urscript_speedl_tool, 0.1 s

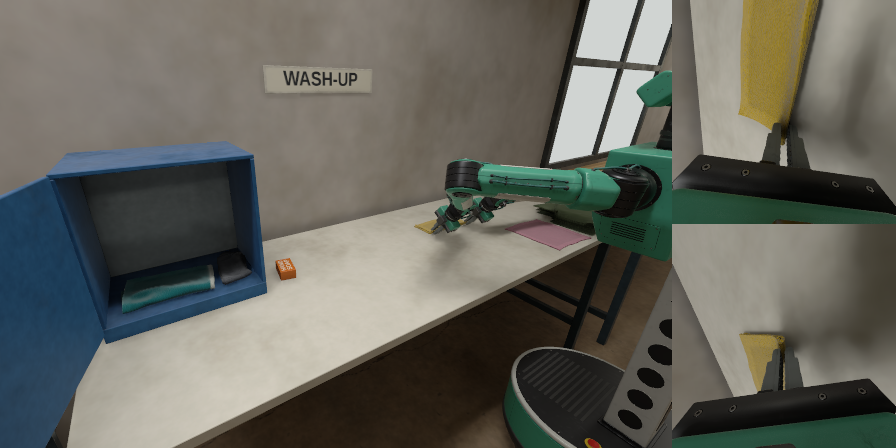R 637 582 1434, -32 79 53, 39 62 -68, 4. L 450 584 1332, -31 79 53, 39 61 -69, 9. Base. Camera 607, 0 38 92, 100 0 0

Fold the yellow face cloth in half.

speedl(in_tool([-0.001, -0.012, -0.012, 0.00, 0.00, 0.00]), a=5) # right
rq_move(211) # right
speedl(in_tool([0.002, -0.008, -0.015, 0.00, 0.00, 0.00]), a=5) # left
rq_move(211) # left
set_base([0.000, 0.000, 0.00])
